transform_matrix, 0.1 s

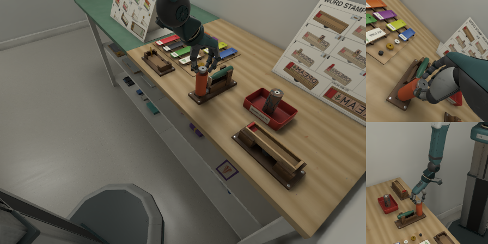R 539 -233 131, 0 1 -100, 88 -47 0, 26, tips 21 26 124, 21 70 125, -1 63 125. Base. Camera 44 -433 502, 55 31 -78, 48 -88 -1
matrix: 0.468 0.884 -0.001 0.539 0.884 -0.468 0.006 -0.233 0.004 -0.004 -1.000 0.131; gripper: 0.026; thumb: 0.021 0.026 0.124; index: 0.021 0.070 0.125; middle: -0.001 0.063 0.125
base: 0.000 0.000 0.000

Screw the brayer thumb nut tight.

matrix: 0.467 0.884 -0.001 0.539 0.884 -0.467 0.007 -0.233 0.005 -0.004 -1.000 0.132; gripper: 0.027; thumb: 0.007 0.026 0.124; index: 0.032 0.063 0.125; middle: 0.011 0.070 0.125
